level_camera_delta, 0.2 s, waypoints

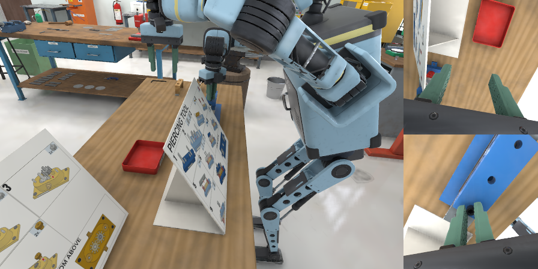R 59 402 890, 0 100 0, 77 1 64, 12. L -105 219 683, 1 100 0, -99 1 12, 57. Base. Camera 1380, 3 56 83, 100 -5 0

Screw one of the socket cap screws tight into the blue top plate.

R500501501500553499488 L500500500 B500500500
